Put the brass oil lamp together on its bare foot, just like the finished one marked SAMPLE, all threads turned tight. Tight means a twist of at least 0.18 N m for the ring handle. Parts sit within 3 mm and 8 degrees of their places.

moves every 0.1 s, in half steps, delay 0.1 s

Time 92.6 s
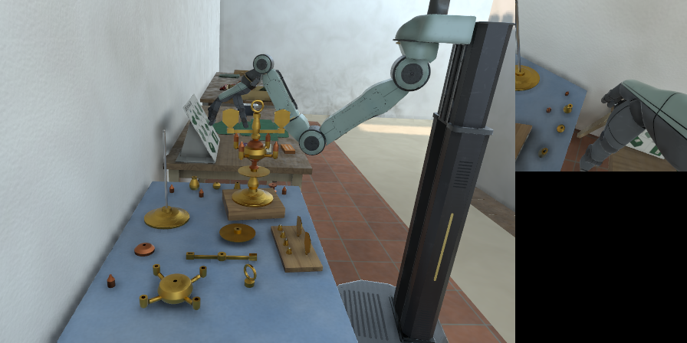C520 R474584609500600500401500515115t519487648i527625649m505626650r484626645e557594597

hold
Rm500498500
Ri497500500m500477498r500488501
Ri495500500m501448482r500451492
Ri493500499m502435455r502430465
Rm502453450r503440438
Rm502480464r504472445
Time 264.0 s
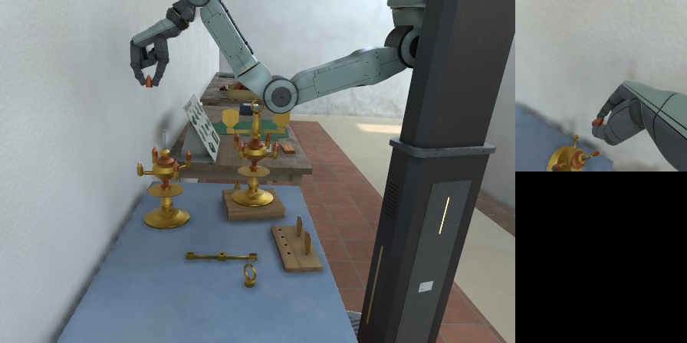C520 R427537510497600500400497498003t520541648i521573650m508554575r486551568e518544524

R481596516500510502500
R479598518498510502500
R481596516498510500500
R480594514500510500500
R478596513500510502500t500511496
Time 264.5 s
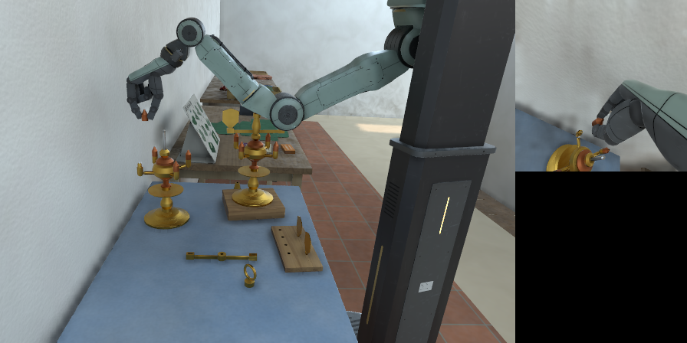C520 R421564514497600501400497507003t520541648i521573650m508554575r486551568e524557526

R476596513498508502500
R480586512498506502500
R484572509500506502500
R487556507
R491538504500502502500
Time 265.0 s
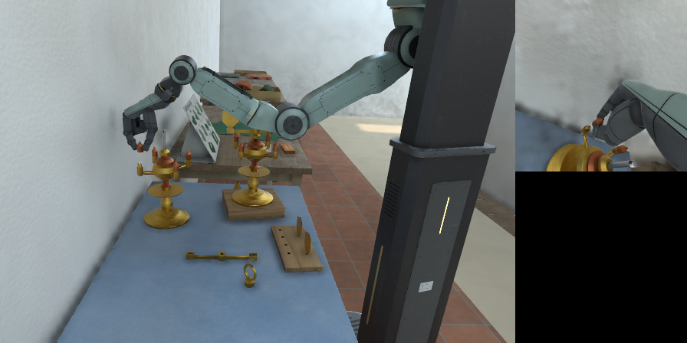C520 R416587517497600501401497514003t519541648i521573650m508554575r486551568e528562527

R496518503
R500504502500502500500
hold
hold
hold
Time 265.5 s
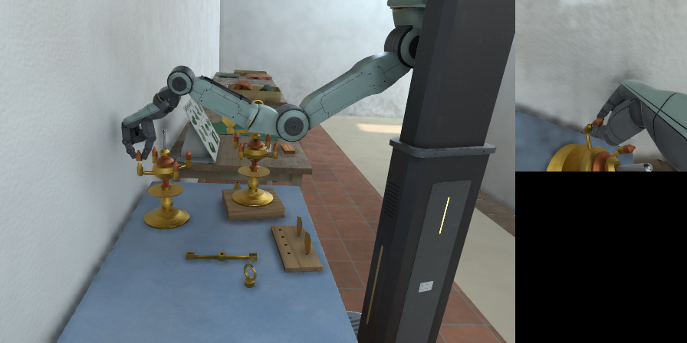C520 R415591518497600501401497515003t519541648i521573650m508554575r486551568e528563528

hold
R500498498
hold
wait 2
R504510499498500502500
R506520499
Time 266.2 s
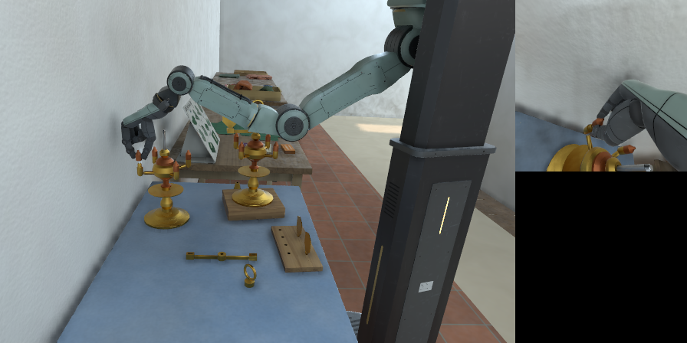C520 R415591517496600500401496515003t519541648i521573650m508554575r486551568e528563528

R504524499500500502500
R502522500
R500516500
R500504500
hold
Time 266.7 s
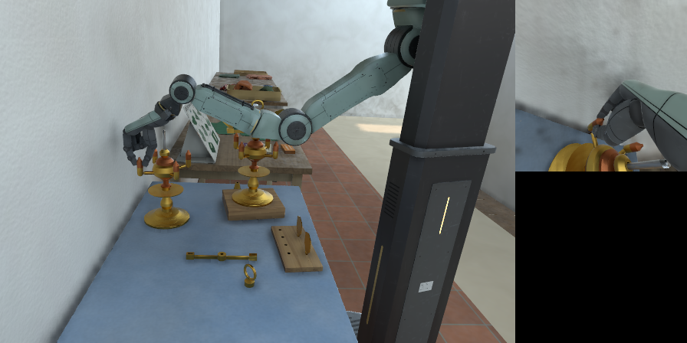C520 R415596517495600501401495515003t519541648i521573650m508554575r486551568e530566528

hold
R500502500t501508498i501490497
Rt500503499i500497499
R500502500t500499500i500501500
hold
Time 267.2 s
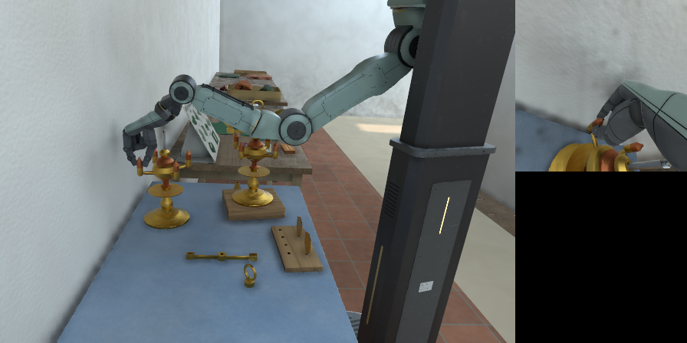C520 R415596517495600500401495515005t519540648i521574650m508554575r486551568e530566528

Rt500499500i500501500
Ri500501500
Rt500497500i499503500
R500498500t500492500i499507500m500498503r500499503
R500486500t501489500i499510500m500499505r500498507
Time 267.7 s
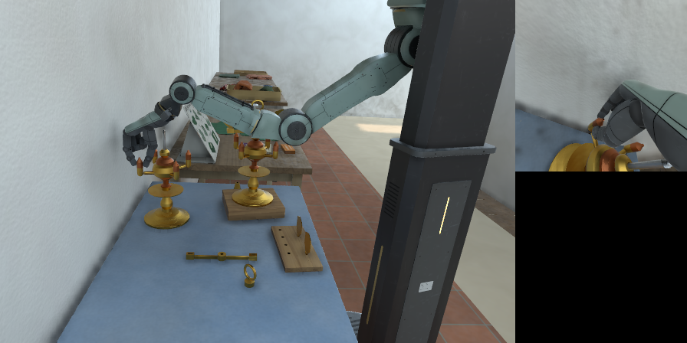C520 R415597517495600500401495515010t519536648i520578650m508553576r486551568e530566528

R503474495500498500500t501490500m500499510r500497508
R509472474498490500500m499500510r500498508
R519480451496482503500
R533500440494474501500t500498501i500501500r500500503
R545518440494468499500m500501502
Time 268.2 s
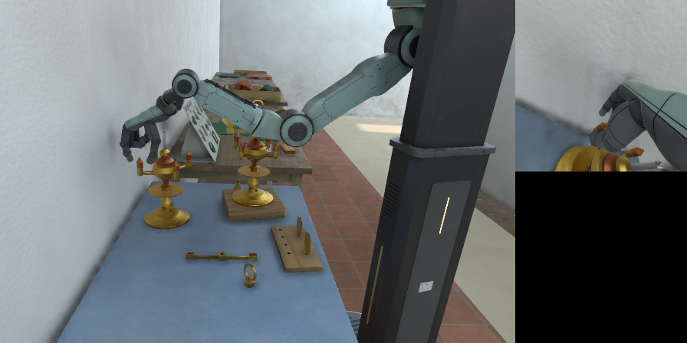C520 R419592508494600497400494502024t519526648i520587650m508552587r486548579e532568526

R555532450492466500500
R561542459491466498500m500500502
R564548465491466496500r500500501
R563548467491466496500m500500501
R561550467491466496500
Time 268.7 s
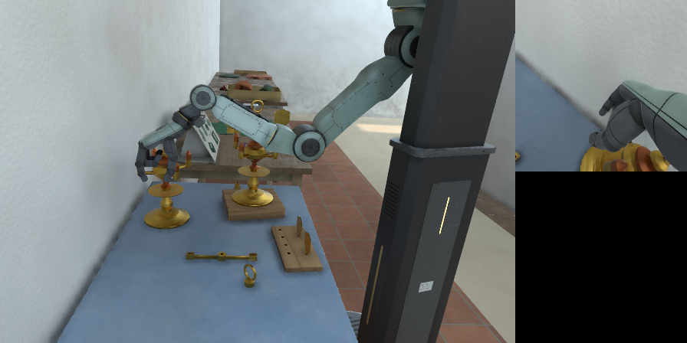C520 R436603496498599490404495471025t519525649i520587650m508552589r486548580e543580528

R559550468493464495500
R560552472493464495500
R562552473491466494500
R560552474490466492500
R558550474493466493500
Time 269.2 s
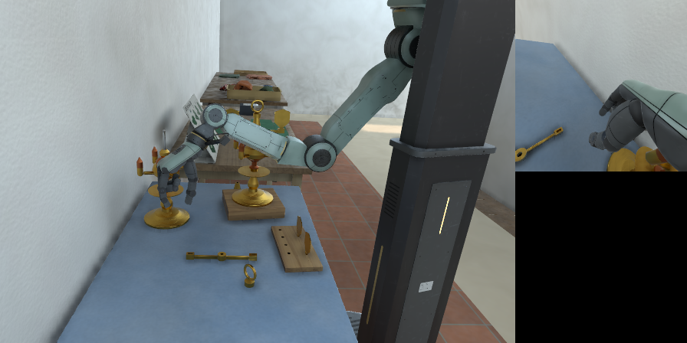C520 R453617487507598483419496442025t519525649i520587650m508552590r486548580e552587530

R558552476493466493500
R558552476492466491500
R558552476494466491500
R556550474494468491500
R554550477494468491500
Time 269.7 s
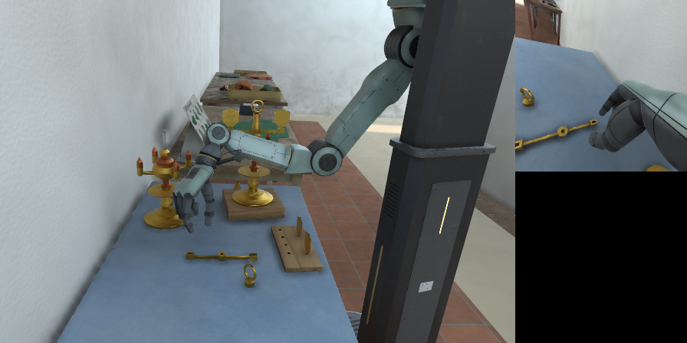C520 R469631480519597482441496419025t519525649i520587650m508552590r486548580e557590530

R551546480496470493500
R540534484497476495500
R528524488497484495500
R515512493499492496500
hold
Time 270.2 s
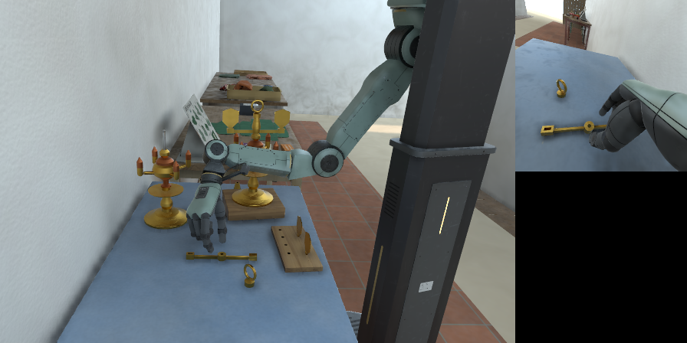C520 R479639476527595484458497409025t519525649i520587650m508552590r486548580e557590529

R500500500
hold
R502502500t500503500i499498500
R507510496t500507500i500495500
R511522496
R513526495t500506500i501495500
R511524496t500505500i501495500
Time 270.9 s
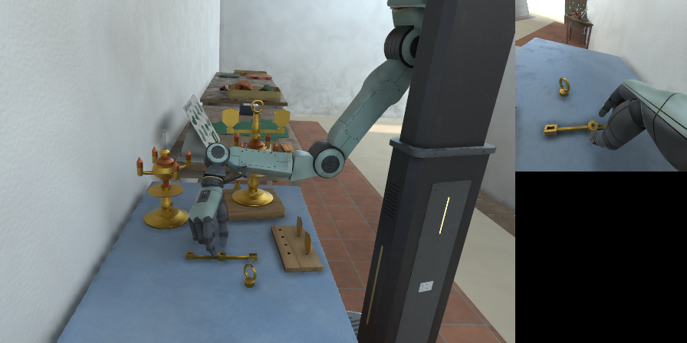C520 R481643475527595484458497409017t519531649i520583650m508552590r486548580e559591529

R507518496t500505500i500495500
R504514499t500505500i500495500
Rt500505500i500495500
Rt500500499i501495500
Rt500504499
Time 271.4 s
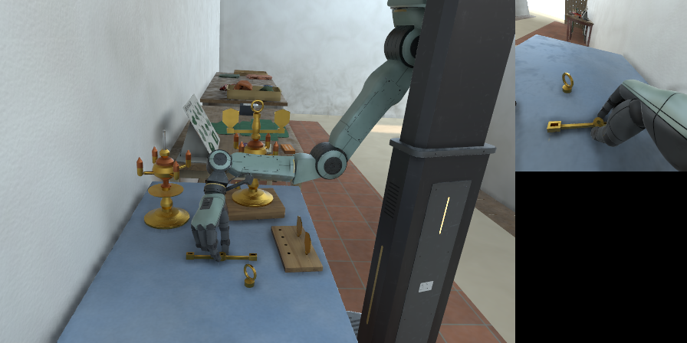C520 R482646475527595484458497409009t520537649i521577651m508552590r486548580e560592529

Rt500511497i501490497m500500497r500500497
Rt501519495i502484495m500499496r500500496
Rt501521493i503482493
Rt501521494i503482494m500500496r500500496
R500502498498500500500m500500496
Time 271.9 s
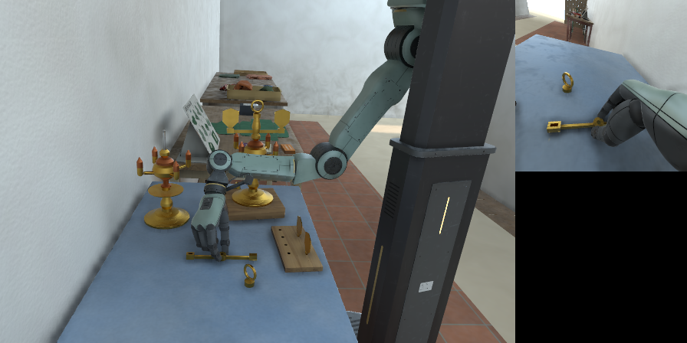C520 R482646475527595485458497409006t520538649i521575650m508552586r486548576e560592529

Rm500500496r500500497
R500502500m500500496r500501497
hold
R500496500i503481494m500500496r500501497e500494500
R500484500e500482500
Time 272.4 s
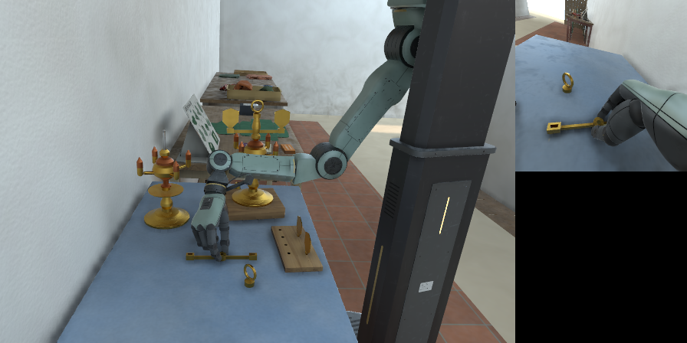C520 R482646475527595484458497409006t520539649i521575650m508552580r486549571e560591529

R500470500t503520494m500501497r500501497e500470500
R500458500e500462500
R500446500t504518494i503483494m500501498r500501498e500458500
R500444500t504519494i503481494m500501499r500502499e500458500
R500454500e500458500
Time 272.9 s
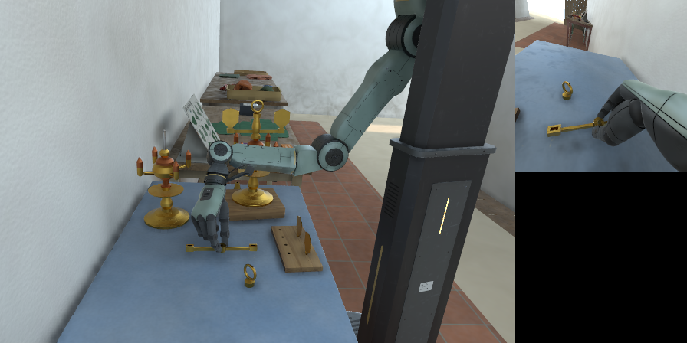C520 R482635475527595484458496409007t519539649i521576650m508553576r486551568e560581529

R500460500e498458500
R500460500e498458500
R500456500e500458500
R500458500e500458500
R500458500e500458500
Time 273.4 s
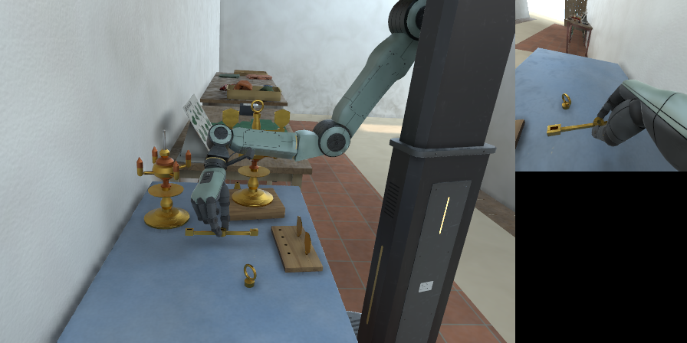C520 R482624475527595484458496409007t519539649i521576650m508554576r486552567e560570529

R500456500e500458500
R500456500e500458500
R500458500e500458500
R500458500e500458500
R500458500e500458500
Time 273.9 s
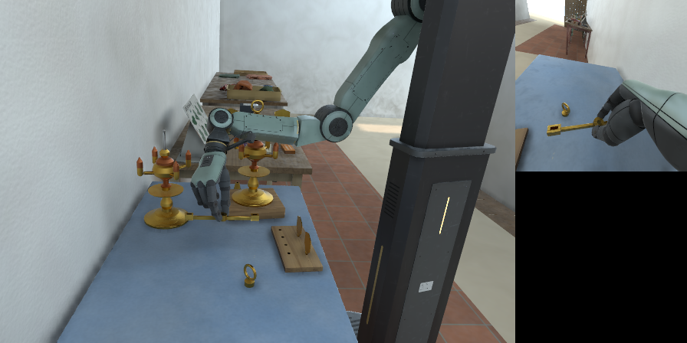C520 R482612475527595484458496409007t519539649i521576650m508554576r486552567e560558529

R502464502e500458500
R502474502e500462500
R500486500e500478500
hold
hold
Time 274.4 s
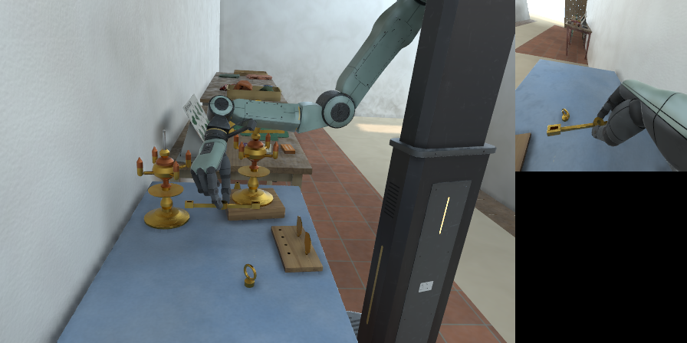C520 R482606475527595484458496409007t519539649i521576650m508554576r486552567e560550529

Rt505519494
hold
hold
R496490509500508500500
R484476522500518500500
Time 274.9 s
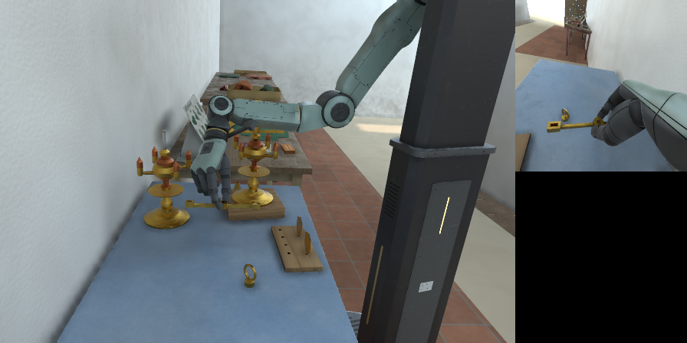C520 R482605475527595484457496410007t521539649i521576650m508554576r486552567e560551529

R476466531500528500500
R471460537500534500500
R469458539500536500500
R467458537500536502500
R467458537502536502500
